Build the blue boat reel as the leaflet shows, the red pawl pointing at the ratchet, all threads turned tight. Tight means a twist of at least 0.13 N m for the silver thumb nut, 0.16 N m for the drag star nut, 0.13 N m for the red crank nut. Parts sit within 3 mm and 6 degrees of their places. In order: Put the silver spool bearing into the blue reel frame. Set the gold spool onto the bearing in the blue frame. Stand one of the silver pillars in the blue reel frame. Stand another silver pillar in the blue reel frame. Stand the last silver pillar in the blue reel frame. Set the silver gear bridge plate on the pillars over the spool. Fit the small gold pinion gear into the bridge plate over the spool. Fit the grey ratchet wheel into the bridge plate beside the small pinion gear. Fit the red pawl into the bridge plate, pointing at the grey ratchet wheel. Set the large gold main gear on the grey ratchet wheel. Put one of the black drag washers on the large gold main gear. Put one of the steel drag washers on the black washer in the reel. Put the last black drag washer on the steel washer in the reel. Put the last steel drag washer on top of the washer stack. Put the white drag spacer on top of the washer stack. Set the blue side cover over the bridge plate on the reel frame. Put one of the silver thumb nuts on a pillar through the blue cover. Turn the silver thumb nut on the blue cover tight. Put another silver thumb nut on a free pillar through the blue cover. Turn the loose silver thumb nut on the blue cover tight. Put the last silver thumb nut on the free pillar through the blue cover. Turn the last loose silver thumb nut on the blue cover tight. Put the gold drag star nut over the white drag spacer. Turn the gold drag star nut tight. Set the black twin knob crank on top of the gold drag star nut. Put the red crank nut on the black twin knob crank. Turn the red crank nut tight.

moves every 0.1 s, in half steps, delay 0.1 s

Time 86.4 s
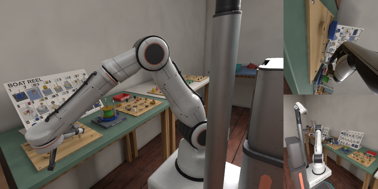C517 R418592418539544581411495545000t525552655i526578657m509562594r486560583l469558576e509506375

R501506504489500499500
R501506504489500499500t500503498
R502506501
R502504499498500499500
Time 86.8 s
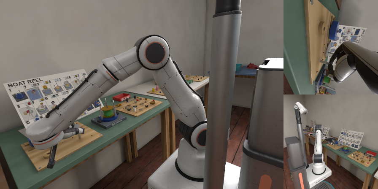C517 R418593419539548578411499545000t525552655i526578657m509562594r486560584l469558576e510505376

R502504499
R502502499
Rt500502499i501497499
Rt500501500i500499500
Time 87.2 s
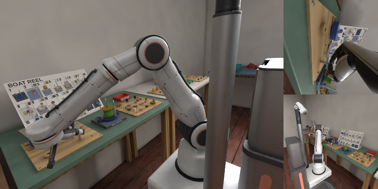C517 R418594419539548578411500545000t524552655i526578657m509562594r486560584l469558576e510506376

Rt500499500i500501500
R502498501t500498500i500502500
Rt500497500i500503500
Rt500494500i499507500m500500503r500500503l500499502
